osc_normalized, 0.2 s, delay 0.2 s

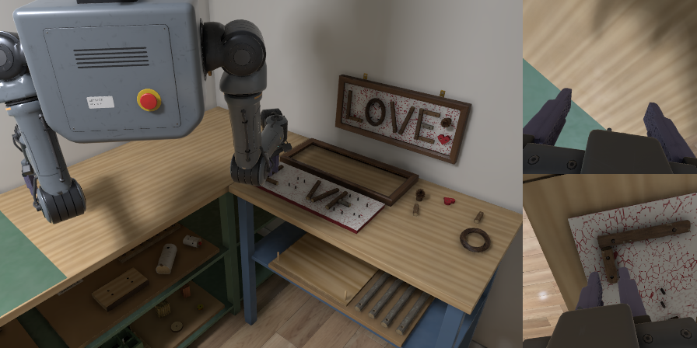R 438 -348 70, 0 0 -100, 70 -71 0, 24. L 286 390 130, 0 0 -100, -14 -99 0, 94. Base. Camera -892 -227 869, 85 -5 -52, -7 -100 -2

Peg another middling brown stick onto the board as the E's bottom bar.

[0.000, 0.000, 0.000, 0.000, 0.000, 0.000, 0.49, 0.000, 0.000, 0.000, 0.000, 0.000, 0.000, -1.00, 0.000, 0.000, 0.000]
